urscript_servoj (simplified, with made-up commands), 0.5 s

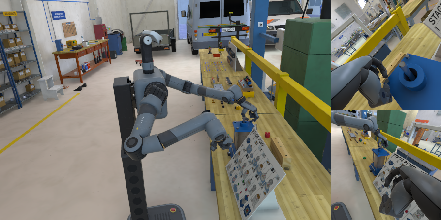R joints -36 48 41 131 100 -81 -12, 330 -382 283, -17 38 -91, 91 42 1, 11, tips 17 28 107, 26 65 108, 6 44 75, -13 40 67. L joints 56 27 -58 81 43 -55 29, 675 -36 226, 5 -4 -100, -82 57 -6, 8, tips 17 -28 108, 25 -62 109, 6 -44 74, -13 -40 66. Torso joints 803. Base. Camera -33 -1383 933, 11 92 -38, 99 -15 -7
right: servoj([-0.6267, 0.8412, 0.7072, 2.2863, 1.7368, -1.4161, -0.2163])
right: rq_move(227)
right: set_thumb([0.017, 0.028, 0.107])
right: set_index([0.026, 0.065, 0.108])
right: set_middle([0.006, 0.044, 0.075])
right: set_ring([-0.013, 0.040, 0.067])
left: servoj([0.9786, 0.4659, -1.0080, 1.4150, 0.7516, -0.9542, 0.4978])
left: rq_move(233)
left: set_thumb([0.017, -0.028, 0.108])
left: set_index([0.025, -0.062, 0.109])
left: set_middle([0.006, -0.044, 0.074])
left: set_ring([-0.013, -0.040, 0.066])
set_torso([0.803])
set_base([0.000, 0.000, 0.0000])

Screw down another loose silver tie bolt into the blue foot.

right: rq_move(226)
right: set_thumb([0.018, 0.027, 0.107])
right: set_index([0.025, 0.065, 0.108])
right: set_middle([0.006, 0.044, 0.074])
left: servoj([0.9475, 0.3989, -1.0114, 1.4135, 0.4847, -1.0932, 0.8640])
left: rq_move(255)
left: set_thumb([0.017, -0.035, 0.108])
left: set_index([0.024, -0.055, 0.109])
left: set_middle([0.006, -0.044, 0.075])
set_base([0.000, 0.000, -0.0003])
